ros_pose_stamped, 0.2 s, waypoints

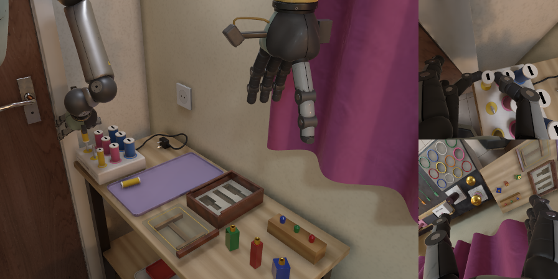R 529 -109 452, 0 0 -100, 0 100 0, 126, tips 0 -75 145, 23 74 147, 0 74 147, -23 74 147. L 171 590 140, -7 75 -66, 99 11 1, 15, tips 0 17 144, 23 -78 145, 0 -16 146, -23 -78 145. Base. Camera 283 -573 673, 24 85 -47, 96 -27 0
right_pose: {position: {x: 0.5294, y: -0.1092, z: 0.4520}, orientation: {x: 0.000, y: -1.000, z: 0.001, w: 0.001}}
right_gripper: {position: 0.1261}
right_thumb: {thumb_x: 0.0000, thumb_y: -0.0753, thumb_z: 0.1451}
right_index: {index_x: 0.0230, index_y: 0.0737, index_z: 0.1467}
right_middle: {middle_x: 0.0000, middle_y: 0.0737, middle_z: 0.1467}
right_ring: {ring_x: -0.0230, ring_y: 0.0737, ring_z: 0.1467}
left_pose: {position: {x: 0.1708, y: 0.5901, z: 0.1401}, orientation: {x: -0.606, y: -0.680, z: -0.280, w: 0.303}}
left_gripper: {position: 0.0148}
left_thumb: {thumb_x: 0.0000, thumb_y: 0.0168, thumb_z: 0.1441}
left_index: {index_x: 0.0230, index_y: -0.0778, index_z: 0.1453}
left_middle: {middle_x: 0.0000, middle_y: -0.0157, middle_z: 0.1457}
left_ring: {ring_x: -0.0230, ring_y: -0.0779, ring_z: 0.1453}
base: {forward: 0.0000, left: 0.0000, turn_left: 0.000}

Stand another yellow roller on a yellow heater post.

right_pose: {position: {x: 0.5296, y: -0.1093, z: 0.4518}, orientation: {x: 0.000, y: -1.000, z: 0.001, w: 0.001}}
right_index: {index_x: 0.0230, index_y: 0.0736, index_z: 0.1468}
right_middle: {middle_x: 0.0000, middle_y: 0.0736, middle_z: 0.1468}
right_ring: {ring_x: -0.0230, ring_y: 0.0736, ring_z: 0.1468}
left_pose: {position: {x: 0.1709, y: 0.5907, z: 0.1350}, orientation: {x: -0.606, y: -0.680, z: -0.279, w: 0.303}}
left_gripper: {position: 0.0003}
left_thumb: {thumb_x: 0.0000, thumb_y: -0.0019, thumb_z: 0.1359}
left_index: {index_x: 0.0230, index_y: -0.0777, index_z: 0.1454}
left_middle: {middle_x: 0.0000, middle_y: 0.0139, middle_z: 0.1308}
left_ring: {ring_x: -0.0230, ring_y: -0.0781, ring_z: 0.1451}
